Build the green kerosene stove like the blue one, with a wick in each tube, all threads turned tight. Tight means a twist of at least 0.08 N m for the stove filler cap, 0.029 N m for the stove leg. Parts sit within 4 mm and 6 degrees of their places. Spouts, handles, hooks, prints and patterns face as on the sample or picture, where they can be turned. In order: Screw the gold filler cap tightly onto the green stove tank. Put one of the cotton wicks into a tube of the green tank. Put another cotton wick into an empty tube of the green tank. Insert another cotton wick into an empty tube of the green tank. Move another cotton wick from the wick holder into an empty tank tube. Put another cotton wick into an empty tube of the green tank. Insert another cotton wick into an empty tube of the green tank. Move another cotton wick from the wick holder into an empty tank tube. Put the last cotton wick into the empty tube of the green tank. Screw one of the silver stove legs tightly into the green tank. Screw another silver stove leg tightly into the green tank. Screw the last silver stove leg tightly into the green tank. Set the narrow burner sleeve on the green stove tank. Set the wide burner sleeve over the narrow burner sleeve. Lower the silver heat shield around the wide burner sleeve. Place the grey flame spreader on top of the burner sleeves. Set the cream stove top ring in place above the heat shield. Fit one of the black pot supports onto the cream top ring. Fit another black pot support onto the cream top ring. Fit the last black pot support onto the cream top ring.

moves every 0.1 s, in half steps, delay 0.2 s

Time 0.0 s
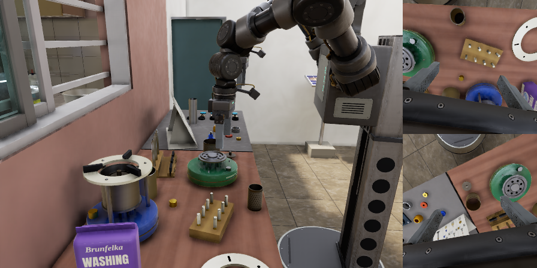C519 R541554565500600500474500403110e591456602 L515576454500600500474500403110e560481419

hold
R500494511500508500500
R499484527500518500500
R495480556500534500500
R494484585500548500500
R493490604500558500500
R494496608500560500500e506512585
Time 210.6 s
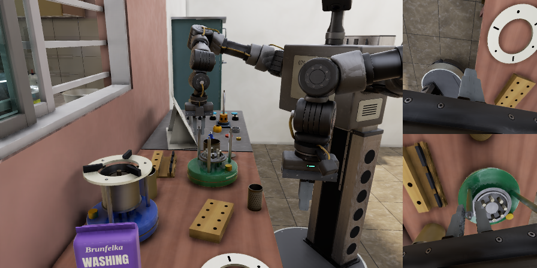C519 R496597534500600500598500518020e496503589 L558596396500600500402500520000e612507379

R500498500500376500500
R500498500500378500500e505482497
R500500500500378500500
R500500500500376500500
R501500502500376500500e505486497
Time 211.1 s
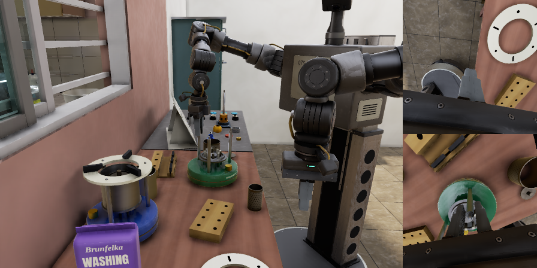C519 R496597534500600500528500596020e497500588 L558596396500600500402500520000e612507379

R500498500498378501500
R500500500500376500500
R500500500500376500500e497506502
R500500500500378500500
R500500500500378500500
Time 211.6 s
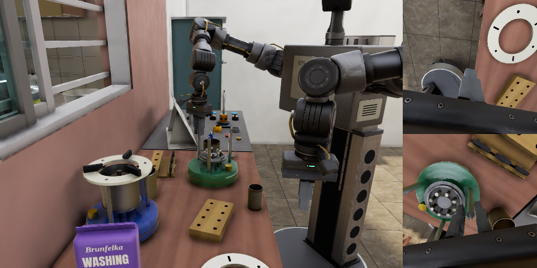C519 R496597534500600500426500567020e499497587 L558596396500600500402500520000e612508379

R500500500500376500500
R500498500500376500500e499506505
R501500502500378500500
R501500502500378500500
R500500500500376500500
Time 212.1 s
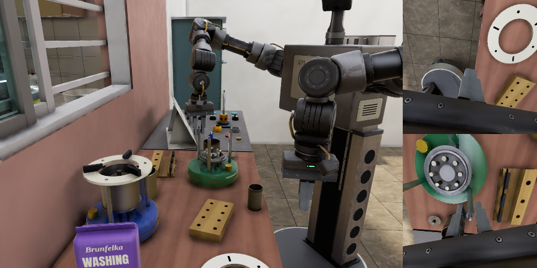C519 R496597534500600500407500463020e498497587 L558596396500600500402500520000e612507379

R500500500500376500500e505484492
R500500500500376500490
R500498500500410500500
R500500500500456500500
hold
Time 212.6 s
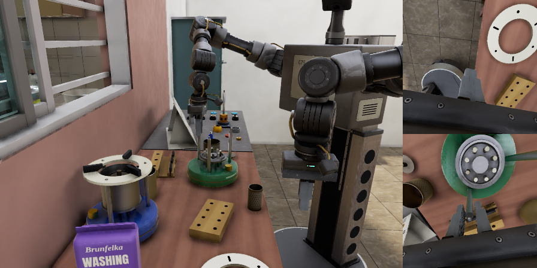C519 R496597534500600500490500400020e499495586 L558596396500600500402500520000e612507379

hold
R500500500500532500500
R500500500500580500500e498506504
R500500500500612500500
R500500500500620500500
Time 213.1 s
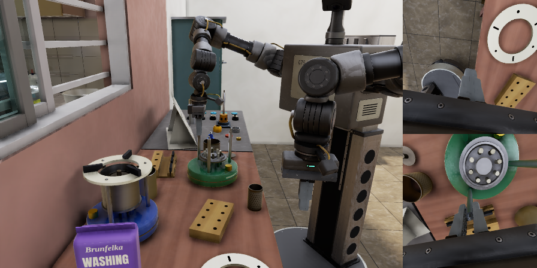C519 R496597534500600500485500401012e499495586 L558596396500600500402500520000e612507379

R500500500500624500500e495514508
R500500500500622500500
R500500500500622500500
R500500500498622501500e497510507
R501500502498622501500
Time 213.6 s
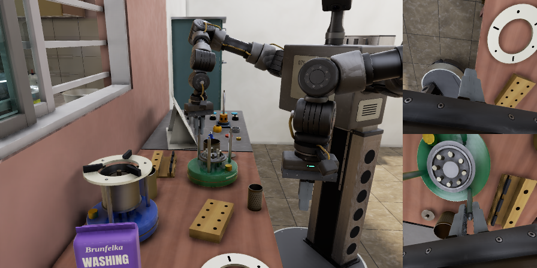C519 R496597534500600501405500468012e498498587 L558596396500600500402500520000e612507379

R502500499500624500500
R502500499499624498500
R503500501500622500500e497510507
R503500501500622500500
R503500501500622500500
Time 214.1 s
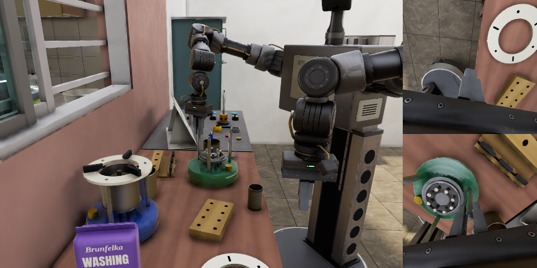C519 R496597534500600500430500571012e497502589 L557596396500600500402500520000e612507379

R503500501500622500500e497512502
R502500499500624500500
R503500498500622500500
R503500498500622500500e498508504
R503500498500622500500e502490496
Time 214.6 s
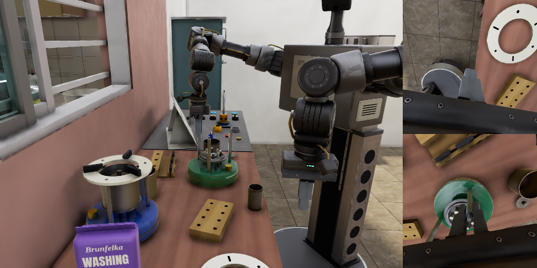C519 R495597534500600500532500595012e496505590 L557596396500600500402500520000e612507379

R503500498500622500500e502488496
R503500498500622500500
R501500497500624500500e498508501
R501500497500624500500
R501500497500622500500e502490496
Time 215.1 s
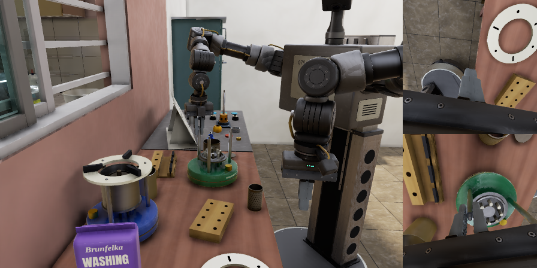C519 R496597534500600500599500513012e496505590 L557596396500600500402500520000e612507379

R501500497500622500500
R501500497500622500500e500498500
R501500497500592500500
R501500497500544500500
hold
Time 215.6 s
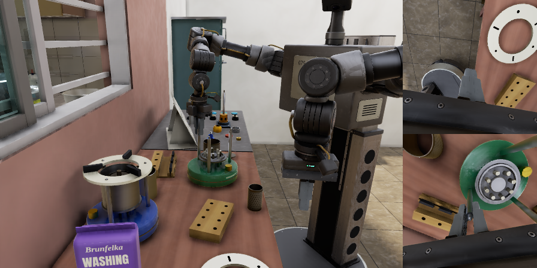C519 R496597534500600500557500418012e496505590 L558596396500600500402500520000e612507379

hold
R499500498500498500507
hold
hold
hold
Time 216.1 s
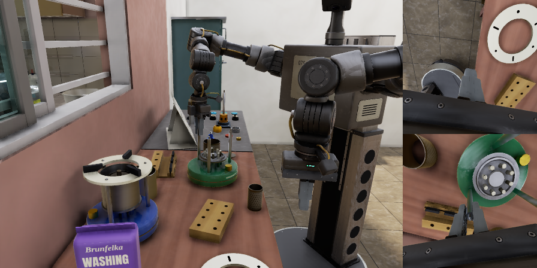C519 R496597534500600500548500412018e496506590 L558596396500600500402500520000e612507379

hold
R501500502500470500500
R501500502500422500500
R500500500500388500500e503486498
R500498500500378500500
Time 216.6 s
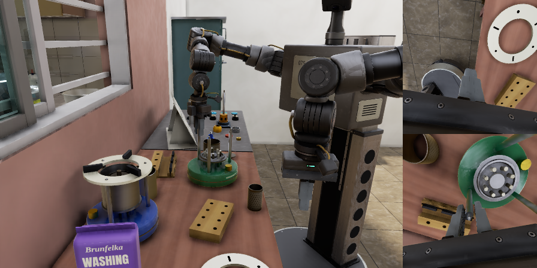C519 R496597534500600500561500421019e496506590 L558596396500600500402500520000e612507379

R502498499500378500500
R500500500500376500500e503484498
R500500500500378500500
R500500500500378500500
R503500501500378500500e504488495
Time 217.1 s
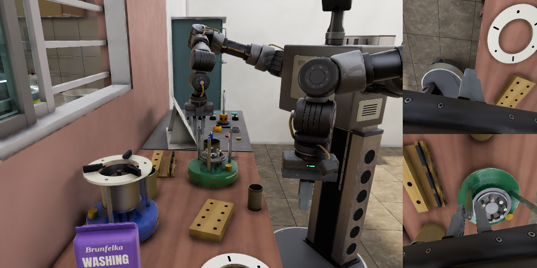C519 R496597534500600500598500519019e497502589 L558596396500600500402500520000e612507379

R500500500500376500500
R500500500500376500500
R500500500500378500500e504484495
R501500502500378500500
R500498500500378500500
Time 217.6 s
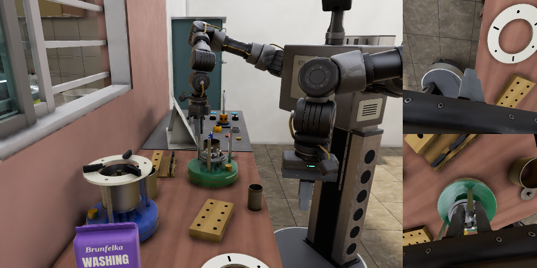C519 R496597534500600500527500596019e498500588 L558596396500600500402500520000e612507379

R500500500500376500500
R500500500498376501500e499506503
R500500500498378501500
R500500500500378500500
R500500500500378500500
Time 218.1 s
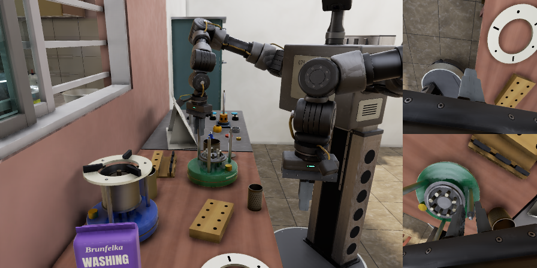C519 R496597534500600500425500567019e498497587 L558596396500600500402500520000e612507379

R500500500500376500500e498506501
R501500502500378500500
R501500502500378500500
R500498500500378500500e500498500
R500498500500378500500
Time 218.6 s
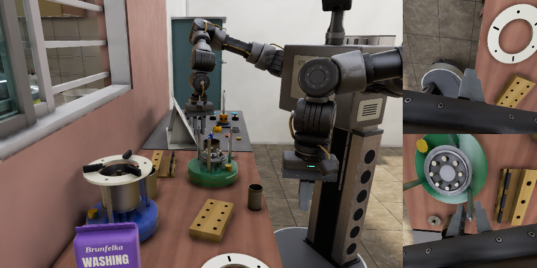C519 R496597534500600500407500463019e498498587 L558596396500600500402500520000e612507379

R500500500500378500500
R500500500500378500491
R500500500500408500500
R500500500500456500500
hold
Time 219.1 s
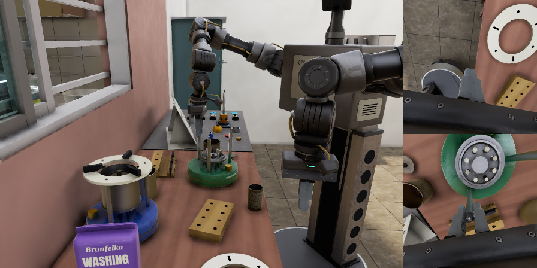C519 R496597534500600500490500401013e499496587 L558596396500600500402500520000e612507379

hold
R500500500500532500497
R500500500500578500500
R500500500500612500500
R500500500500622500500
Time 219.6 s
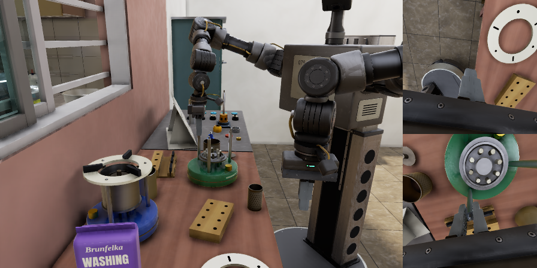C519 R496597534500600500485500401012e499496587 L558596396500600500402500520000e612507379

R500500500500624500500e496512505
R500500500500622500500
R500500500500624500500
R501500502500622500500e497512507
R501500502500622500500
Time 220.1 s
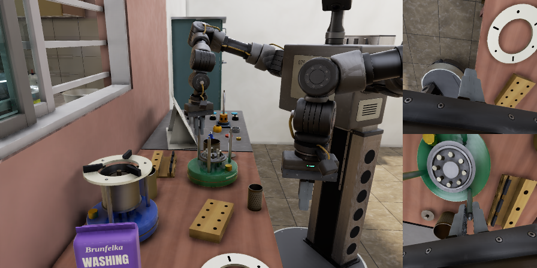C519 R496597534500600500405500469012e497500588 L558596396500600500402500520000e612507379

R503500501500622500500
R503500501500622500500e498508504
R503500501500622500500
R503500501500622500500
R503500501500624500500
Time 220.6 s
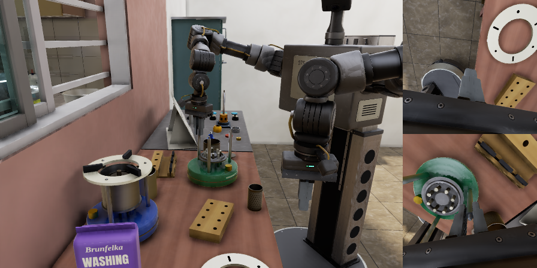C519 R496597534500600500429500571012e496503589 L557596396500600500402500520000e612507379

R503500501500622500500e497512502
R503500498500622500500e501492497
R503500498500622500500e502486496
R503500498500622500500
R503500498499622498500
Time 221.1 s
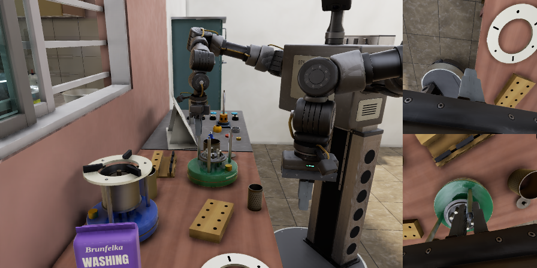C519 R495597534500600500532500595012e496505590 L557596396500600500402500520000e612507379

R503500498499622498500e499506505
R502500499500622500500e503486498
R500500500500624500500
R500500500500624500500e499504498
R501500502500626500500
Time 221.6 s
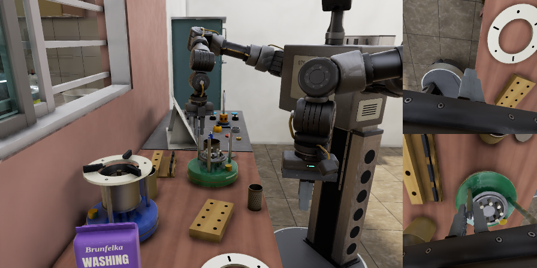C519 R496597533500600500599500514013e496505590 L558596396500600500402500520000e612507379

R502500503500624500500e498508501
R504500502500622500500
R503500501500594500500
R502500499500546500500
hold
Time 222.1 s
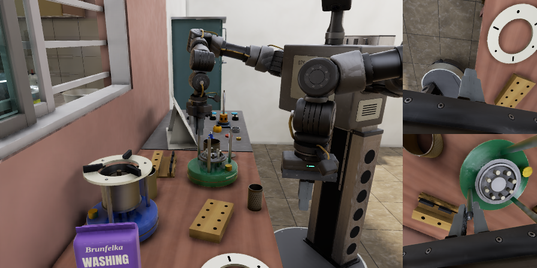C519 R496597534500600500558500419013e496507590 L557596396500600500402500520000e612507379

hold
R502500499499500498507
hold
hold
hold
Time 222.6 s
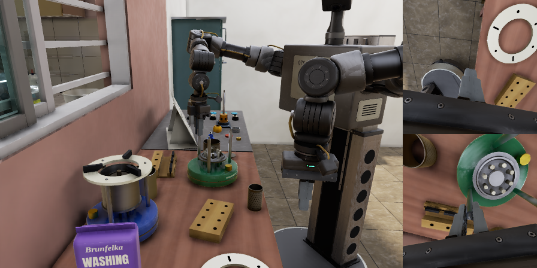C519 R496597534500600500549500413015e495508591 L557596396500600500402500520000e612507379

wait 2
R500498500
R500488500500484500500e507470496
R500472500501458502500e513450495
R500454500501428502500e516448500
R503440501500402500500e518448508
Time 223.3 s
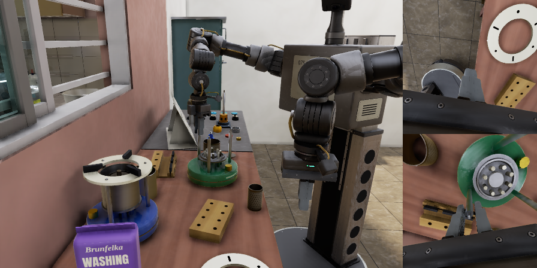C519 R496596534500600500556500417019e496506590 L557596396500600500402500520000e612507379

R509432488500412500500
R523434468500448500540
R540456442500474500540
R554482419500480500540
R561508408502482499537e507494403
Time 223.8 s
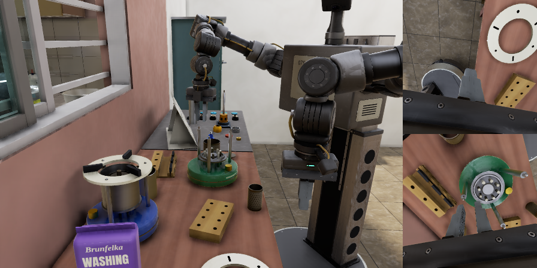C519 R499580529500600500594500466019e500492589 L558596396500600500402500520000e612507379

R563520407502482499500e509504397
R563526407500482500500e513510397
R563528409497482499500e519516398
R563528409497482499500
R564528408500480500500
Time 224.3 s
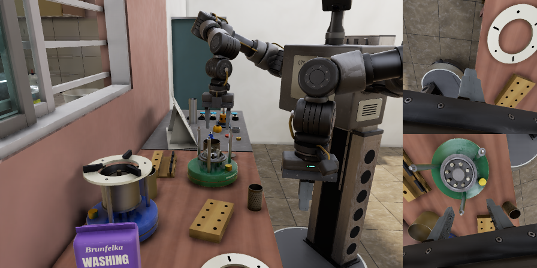C519 R515583505500600500598500482062e503491564 L558596396500600500402500520000e612507379

R563528407500480500500
R561526408500482500500
R561532410498482501500e549524406
R560540413498482501500e554528410
R554558422499482498500e552542416
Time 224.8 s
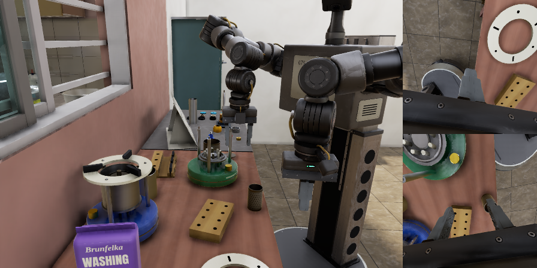C519 R531591481500600501600500499062e512497537 L558596396500600500402500520000e612507379

R545574434499484498500
R531580454498488501500
R516576476498494501500
R507558491
R500538500
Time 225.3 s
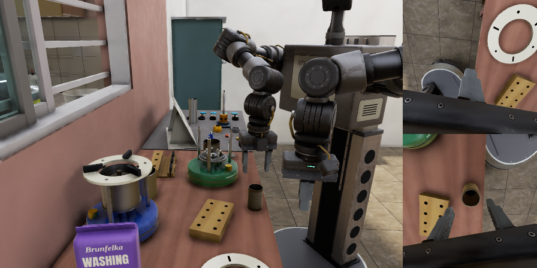C519 R543608464500600501599500513062e524509516 L558596396500600500402500520000e612507379

R500520500
hold
R500502500500498500500
hold
hold
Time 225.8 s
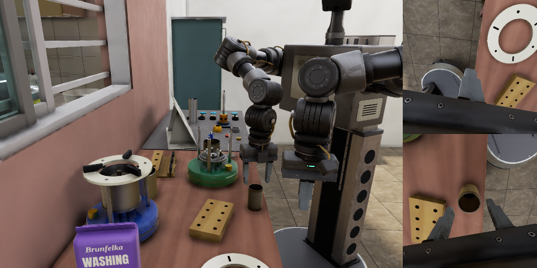C519 R543615463500600500599500513062e525516514 L558596396500600500402500520000e612507379

hold
R500512500
R500526500
R500540500
R498542501
R499532503
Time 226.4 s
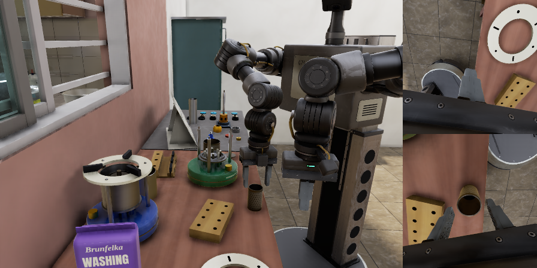C519 R543619463500600500599500514062e525518514 L558596396500600500402500520000e612507379

R500516500
hold
hold
hold
R501500502500500500481
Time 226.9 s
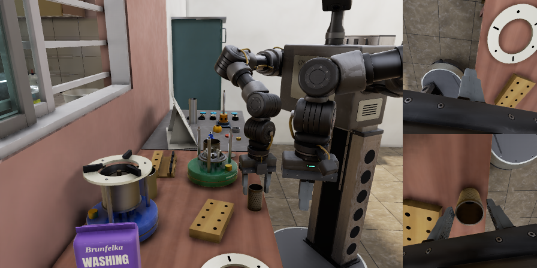C519 R543625463500600500599500514062e525524513 L558596396500600500402500520000e612507379

hold
hold
R500498500
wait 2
R500492500500500500495
R500480500
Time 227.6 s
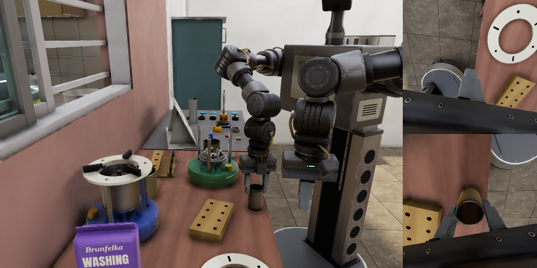C519 R543625463500600500599500514047e525523513 L558596396500600500402500520000e612507379

R496458505
R492432514
R483416531
R472416551
R461426567
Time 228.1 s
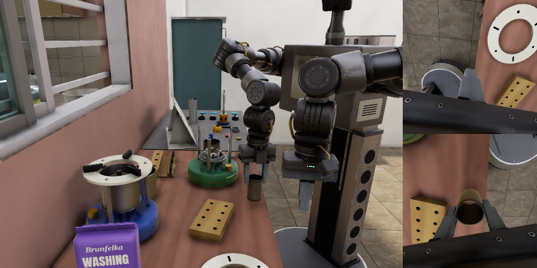C519 R542614465500600500599500514047e523517515 L558596396500600500402500520000e612507379

R454438579
R451448582500498500500e455450585
R450452588e458452590
R449454591e461458595
R448456589e467464597
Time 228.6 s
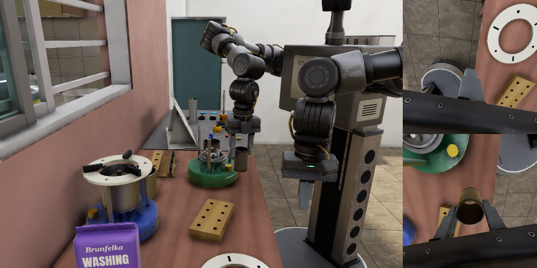C519 R531597484500600499599500515047e512503533 L557596396500600500402500520000e612507379

R448460589e474466597
R448460589502498499500
R448470589
R448490589
R456516575
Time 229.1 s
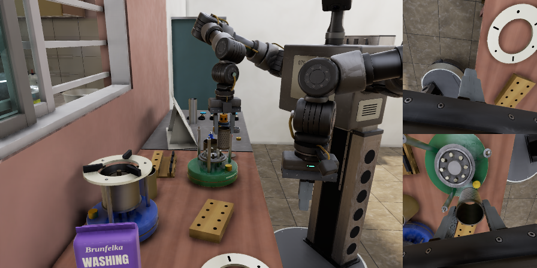C519 R518586507500600500599500516047e503493560 L558596396500600500402500520000e612507379

R472540547
R487548522e487528510
R497538507
R500518500
R500506500
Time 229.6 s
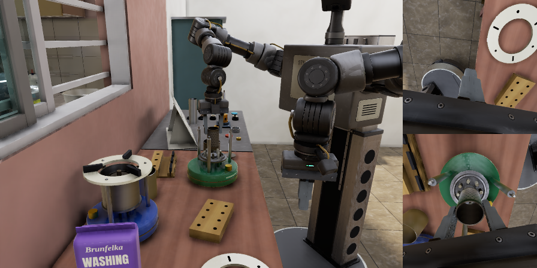C519 R510593521500600500599500516047e499497576 L557596396500600500402500520000e612507379

hold
hold
hold
R500506500
R499512503
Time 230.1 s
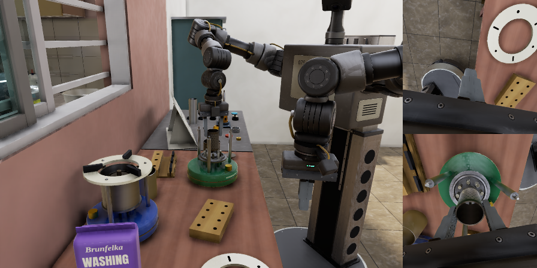C519 R510594521500600500599500516047e498498575 L558596396500600500402500520000e612507379

R499520503
R501524502
R500526500
R500522500
R500518500
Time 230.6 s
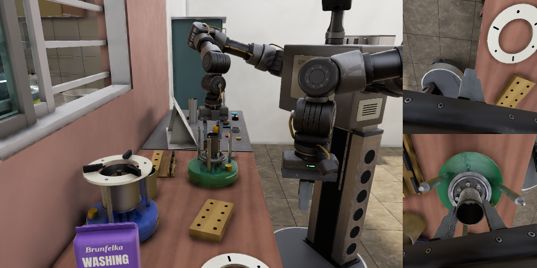C519 R510599521500600500599500516047e497501574 L558596396500600500402500520000e612507379

R500514500
R500508500
hold
hold
R502502499500498500510
R502500499500498500509
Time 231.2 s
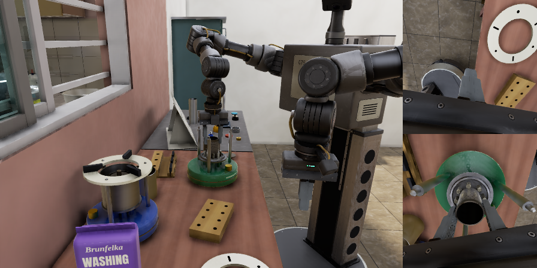C519 R509602521500600500599500516047e496504574 L558596396500600500402500520000e612507379

hold
R501496502
R501486502
R500476500
R500464500
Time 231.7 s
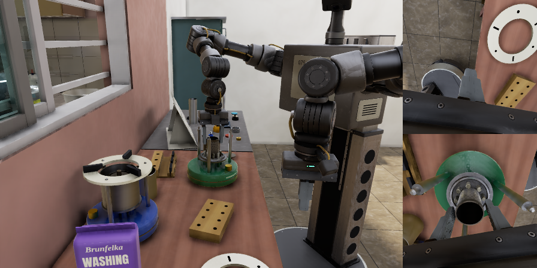C519 R510602521500600500599500517056e497504574 L558596396500600500402500520000e612507379

R498456504
R484444521e513456534
R467434538
R454428555
R448430566
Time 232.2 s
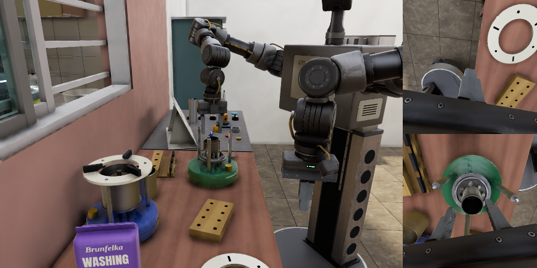C519 R507590524500600500599500517056e498497578 L558596396500600500402500520000e612507379

R444432570
R443432569
R443432569e534456561
R445438568e539450549
R451450562e531464540
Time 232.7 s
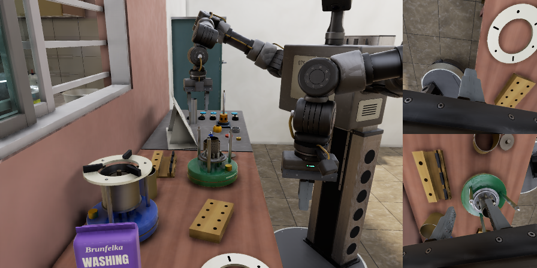C519 R493572541501600499599500517056e503488598 L557596396500600500402500520000e612507379

R460466550
R473488532
R486504515
R494506506
hold
